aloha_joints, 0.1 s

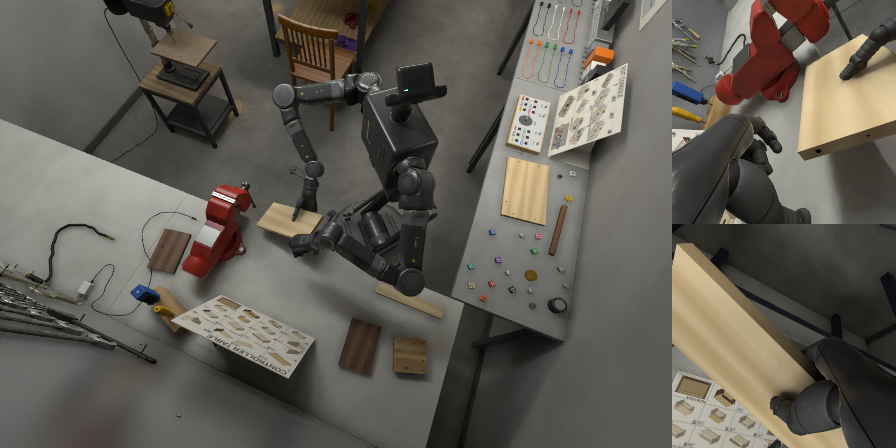R joints 84 22 -118 115 4 -41 -75, 434 92 110, 72 69 5, -12 19 -97, 8, tips 17 41 123, 21 66 125, 4 63 125, -12 61 122, -27 60 109. L joints 39 58 -35 122 57 -75 13, 437 244 146, 7 9 -99, -84 54 -1, 44, tips 15 -4 124, 15 -83 117, 6 -43 74, -10 -40 66, -21 -39 59. Torso joints 375. Base. Camera 455 699 1380, -13 -39 -91, -95 32 -1
[0.678, 1.015, -0.612, 2.131, 0.999, -1.302, 0.232, 0.46, 0.015, -0.004, 0.124, 0.015, -0.083, 0.117, 0.006, -0.043, 0.074, -0.010, -0.040, 0.066, -0.021, -0.039, 0.059, 1.460, 0.377, -2.053, 2.004, 0.073, -0.713, -1.311, 0.08, 0.017, 0.041, 0.123, 0.021, 0.066, 0.125, 0.004, 0.063, 0.125, -0.012, 0.061, 0.122, -0.027, 0.060, 0.109, 0.375, 0.000, 0.000, 0.000]

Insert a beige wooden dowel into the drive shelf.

[0.675, 1.012, -0.616, 2.125, 0.944, -1.315, 0.279, 0.31, 0.016, -0.016, 0.107, 0.016, -0.073, 0.108, 0.006, -0.044, 0.075, -0.010, -0.040, 0.066, -0.021, -0.039, 0.059, 1.455, 0.460, -1.977, 2.044, 0.091, -0.656, -1.238, 0.00, 0.012, 0.077, 0.102, 0.020, 0.037, 0.112, 0.005, 0.051, 0.119, -0.011, 0.055, 0.120, -0.027, 0.061, 0.108, 0.375, 0.000, 0.000, 0.000]
